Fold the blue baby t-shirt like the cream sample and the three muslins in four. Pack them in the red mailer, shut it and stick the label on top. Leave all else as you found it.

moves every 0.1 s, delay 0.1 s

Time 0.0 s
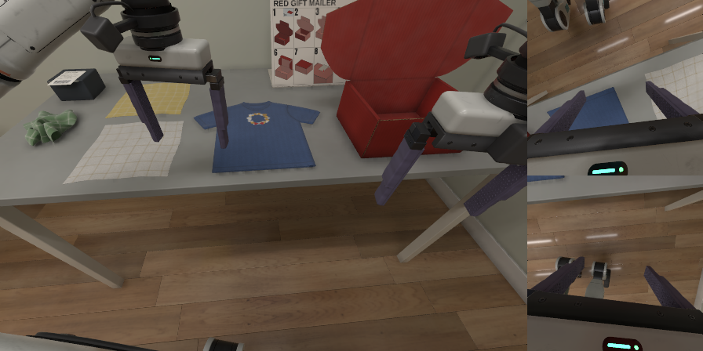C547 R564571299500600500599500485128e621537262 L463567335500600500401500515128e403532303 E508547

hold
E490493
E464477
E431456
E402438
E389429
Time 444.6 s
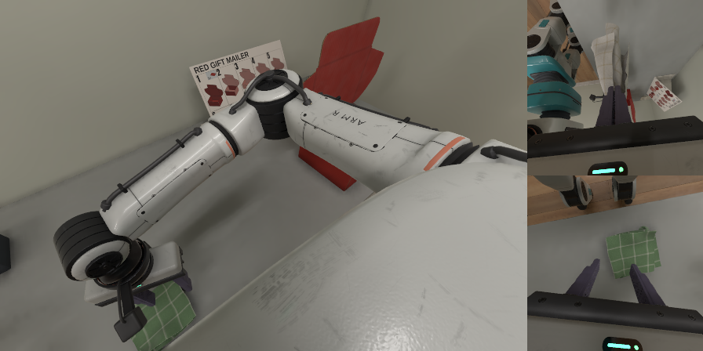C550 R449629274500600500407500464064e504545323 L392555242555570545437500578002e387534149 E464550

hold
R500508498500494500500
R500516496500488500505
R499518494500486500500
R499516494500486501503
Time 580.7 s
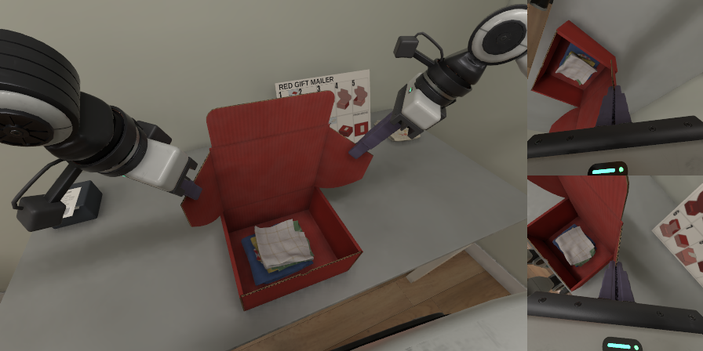C546 R550578343463590521549500587002e627534277 L467578314516590540407500538002e395492250 E484546

hold
hold
R499499497500504500500 L504499499500495500500
R497500495500508500500 L507500498500490500500
R496500494500511501500 L509500498500487500500
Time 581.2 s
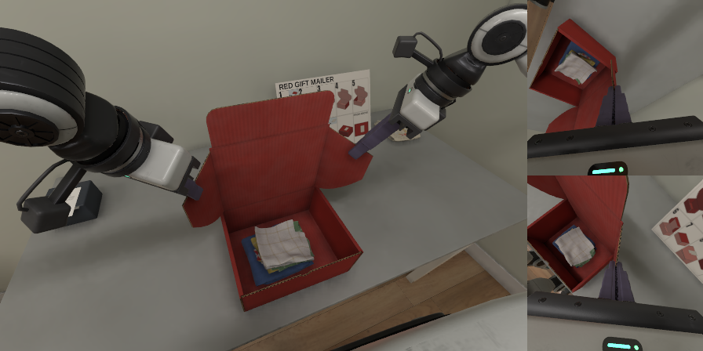C546 R550578342464591522553500585002e627534277 L468578313514590540405500533002e396491251 E484546

R495500493500513500500 L509500498500485500500e524485506
R494499493500513500500 L510499498500484500500
R494500493499513500500 L510499499499484500500
R494500494499513500500 L510500500500484500500
R493500495500513500500 L510500500500485500500
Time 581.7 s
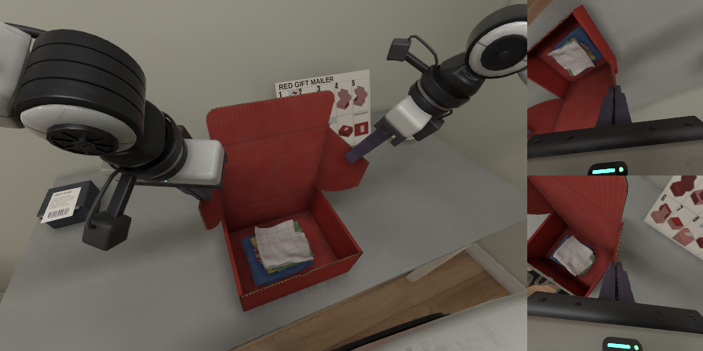C546 R547578339472591531574500567002e627534277 L473578313500591542400500501002e412483256 E484546

R493500495500513501500 L510500500500485500500
R493500495500513501500 L510500501500485500500
R493500495500512500500e495494508 L510500502500484500500e527494506
R494499496500511500500 L510500503500484499500e527496505
R495500497500509500500 L510500503500485500500e525498505
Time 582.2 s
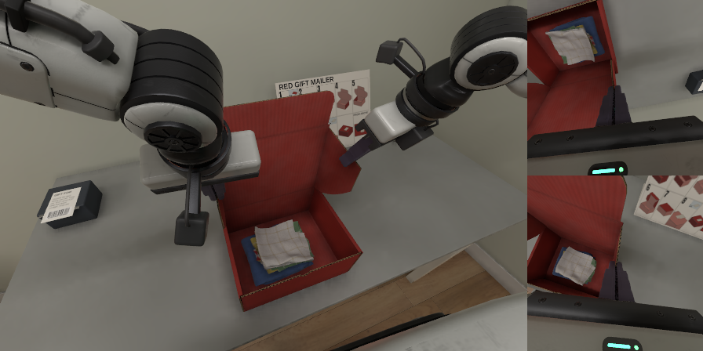C546 R544578336479591537587500549002e625532280 L478578313488591541404500473002e424481259 E484546

R495500498500507501500 L509500503500485500500e524500506
R496500499500506501500 L509500504500485500500e523501506
R497500499500504500500 L509500505500485500500
R498500499500503500500 L509500505500485500500
R498500499500502500500 L509500506500485500500
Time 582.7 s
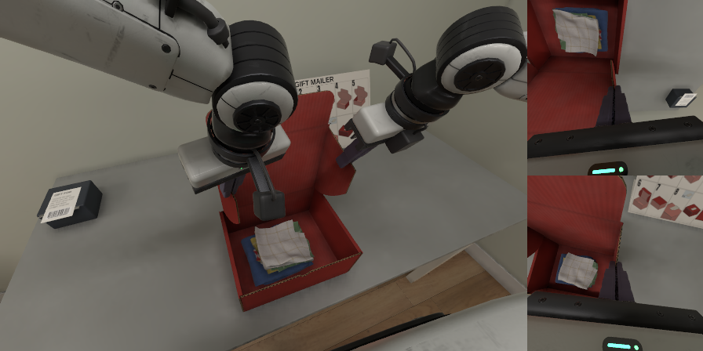C546 R542578335484591539592500538002e623531284 L483578315477591535416500446002e438481262 E484546

L507500505501486499500
R499500500500500500500 L506500505501489499500
L505500504500491500500
L504500504500493500500
hold
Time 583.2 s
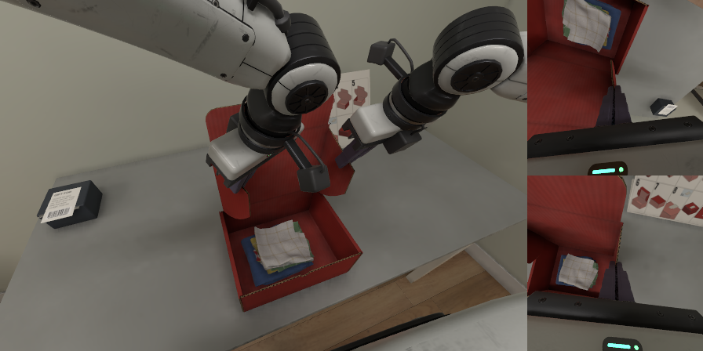C546 R542578335485591539593500537002e622530285 L486578318469591529431500428002e447484265 E484546

R499500500500501500500
R497500499500504500500 L499500499500504500500
R496499498500506501500 L497500497500507500500
R497499499500505501500 L498500498500506500500
hold
